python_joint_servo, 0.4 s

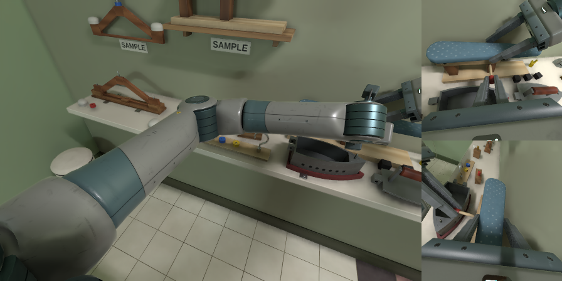R joints 94 33 -94 48 -44 69 95, 831 -202 956, 18 71 -68, 98 -4 21, 71. L joints 81 1 -80 92 34 -81 87, 726 -180 934, 73 -25 -64, -13 -96 24, 15. Torso joints 589. Base. Camera 134 32 1323, 70 30 -65, 39 -92 0
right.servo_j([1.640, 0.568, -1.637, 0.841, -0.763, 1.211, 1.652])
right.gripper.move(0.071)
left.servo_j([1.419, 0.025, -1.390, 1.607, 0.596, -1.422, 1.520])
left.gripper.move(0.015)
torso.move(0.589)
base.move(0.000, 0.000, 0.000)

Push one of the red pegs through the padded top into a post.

right.servo_j([1.638, 0.566, -1.642, 0.838, -0.767, 1.213, 1.654])
right.gripper.move(0.061)
left.servo_j([1.398, -0.032, -1.354, 1.502, 0.604, -1.403, 1.559])
left.gripper.move(0.000)
